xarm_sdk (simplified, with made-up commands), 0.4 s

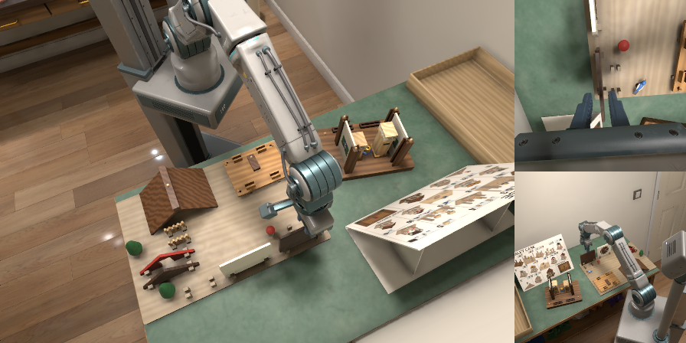R 549 -372 158, 1 0 -100, -73 68 0, 23. Base. Camera 583 -628 841, -24 43 -87, 92 39 -6
arm.set_servo_cartesian([549.0, -372.3, 158.4, -179.9, 0.3, -132.8])
arm.set_gripper_position(177)
base.move(0.0, 0.0, 0.0)

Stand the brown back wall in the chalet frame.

arm.set_servo_cartesian([548.4, -371.7, 135.8, -179.9, 0.3, -133.3])
